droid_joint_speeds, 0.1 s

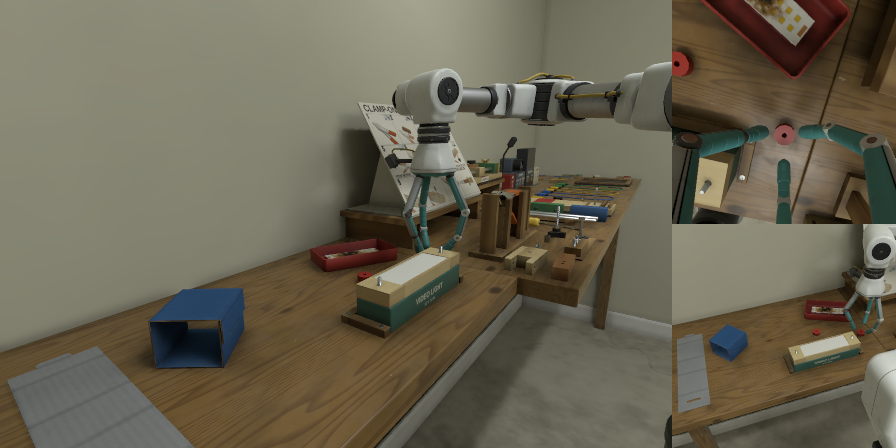R joints 101 45 -92 115 -85 91 -7, 436 -114 41, 0 0 -100, -25 -97 0, 40, tips 0 -27 200, 23 13 200, -23 13 199. Torso joints 289. Camera 90 526 256, 67 -71 -22, -73 -68 -3

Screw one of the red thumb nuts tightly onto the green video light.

[-0.12, -0.02, -0.05, -0.01, -0.13, -0.09, 0.01, 0.83, 0.000, 0.040, -0.020, -0.050, -0.030, -0.020, 0.040, -0.020, -0.020, 0.000]
